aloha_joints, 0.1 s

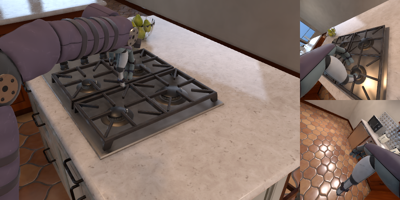R joints -41 17 2 96 -47 59 59, 564 22 227, 0 0 -100, 100 0 0, 114, tips 15 -24 137, 21 109 141, 4 109 141, -13 110 136, -28 111 118. L joints 109 -14 35 95 -11 41 21, 156 744 187, -1 0 -100, -4 -100 0, 37, tips 15 -16 140, 23 -68 140, 6 -68 140, -9 -32 70, -22 -32 62. Torso joints 448. Camera 411 -19 635, -19 81 -55, 98 21 -2
[1.910, -0.236, 0.613, 1.658, -0.188, 0.722, 0.366, 0.32, 0.015, -0.016, 0.140, 0.023, -0.068, 0.140, 0.006, -0.068, 0.140, -0.009, -0.032, 0.070, -0.022, -0.032, 0.062, -0.719, 0.302, 0.042, 1.678, -0.818, 1.022, 1.035, 1.00, 0.015, -0.024, 0.137, 0.021, 0.109, 0.141, 0.004, 0.109, 0.141, -0.013, 0.110, 0.136, -0.028, 0.111, 0.118, 0.448]

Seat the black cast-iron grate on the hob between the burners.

done
